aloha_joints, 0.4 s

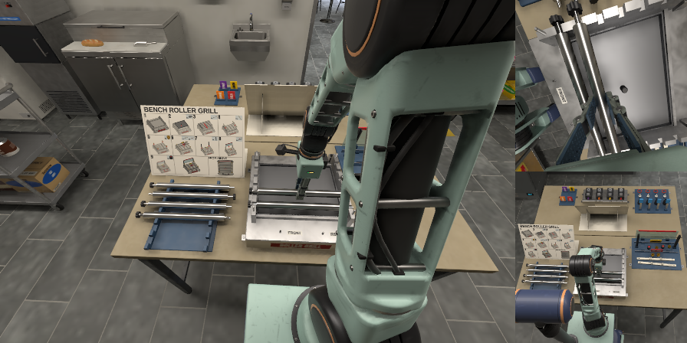R joints -19 19 -18 127 10 36 83, 403 17 144, 0 0 -100, 100 1 0, 24. Torso joints 441. Base. Head 3 50. Camera -3 139 715, 64 3 -76, 5 -100 0
[-0.327, 0.330, -0.317, 2.210, 0.179, 0.629, 1.443, 0.17, 0.441, 0.000, 0.000, 0.000, 0.052, 0.869]

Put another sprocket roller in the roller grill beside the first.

[-0.325, 0.345, -0.310, 2.213, 0.189, 0.611, 1.439, 0.10, 0.441, 0.000, 0.000, 0.000, 0.053, 0.869]
